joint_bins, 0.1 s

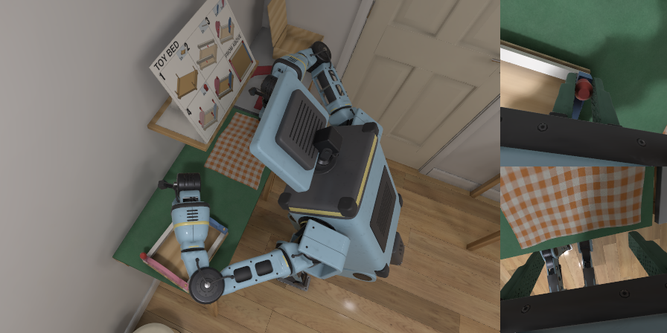R joints 151 44 -85 121 118 -100 81, 398 -169 966, 0 0 -100, 0 -100 0, 110. L joints 132 49 -85 106 87 -91 56, 557 239 869, 21 0 -98, -2 -100 0, 20. Torso joints 260. Base. Camera 206 596 1965, 15 -48 -86, -91 -40 6

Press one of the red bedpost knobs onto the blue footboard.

128 128 128 128 128 128 128 255 128 128 128 128 128 128 128 94 128 128 128 128
